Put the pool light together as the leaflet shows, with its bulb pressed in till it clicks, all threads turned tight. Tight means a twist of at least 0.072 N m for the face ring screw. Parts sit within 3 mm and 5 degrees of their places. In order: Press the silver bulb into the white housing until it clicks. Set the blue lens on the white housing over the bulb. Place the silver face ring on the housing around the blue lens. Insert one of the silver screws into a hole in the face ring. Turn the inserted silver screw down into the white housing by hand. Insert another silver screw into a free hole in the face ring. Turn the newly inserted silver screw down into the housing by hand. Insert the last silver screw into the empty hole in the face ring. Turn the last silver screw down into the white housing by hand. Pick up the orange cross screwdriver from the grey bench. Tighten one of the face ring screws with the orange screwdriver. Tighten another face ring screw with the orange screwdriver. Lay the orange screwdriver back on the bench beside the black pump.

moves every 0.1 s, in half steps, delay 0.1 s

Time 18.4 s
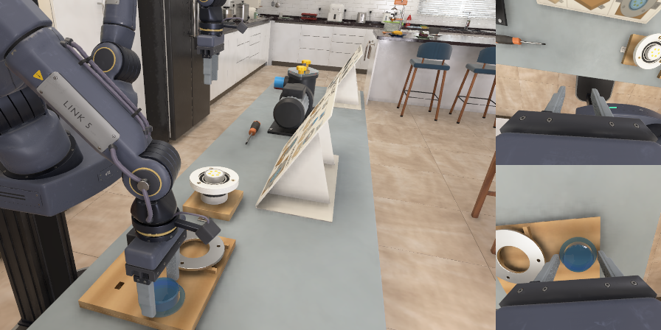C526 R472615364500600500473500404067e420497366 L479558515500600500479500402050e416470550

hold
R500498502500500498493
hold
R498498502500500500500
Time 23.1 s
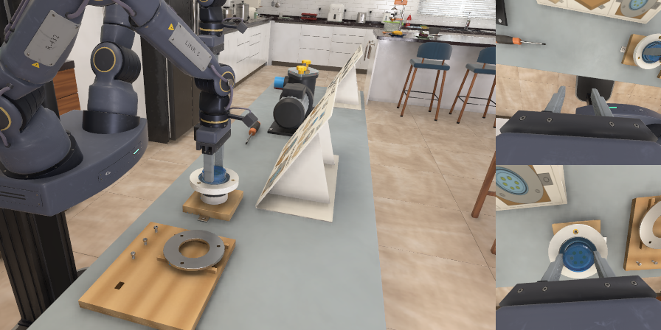C526 R487600446500600500473500404057e445491403 L479558515500600500479500402050e415470550

hold
hold
hold
R498500500
hold
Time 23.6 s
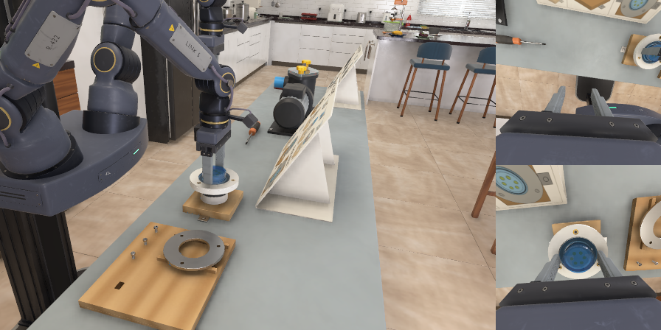C526 R487600446500600500473500404072e446492403 L479559515500600500479500402050e416470550

R498482494500494500478 L498502486500506498500
R496458486500486500500 L500510464500514498500
R494448462500470500500 L500520438500524500500
R492456428500448500500 L502528414500532500500
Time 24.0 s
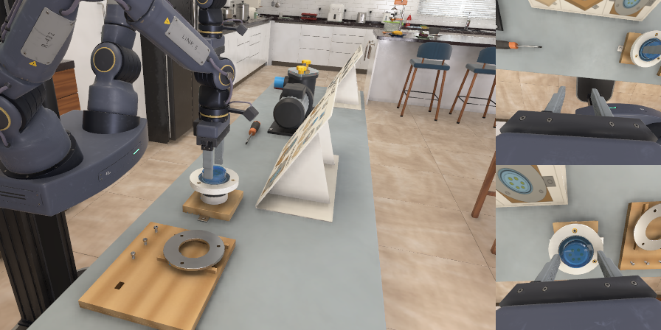C526 R487596445500600500478500403072e443490401 L480560512500600500474500403050e417470549

R490472402500434500500 L502532402500538500500
R485488394500430500500 L501532400500540500500
R485496392500430500500e454508430 L499532398498540500500
R485500390500428500500 L501534396498540500500
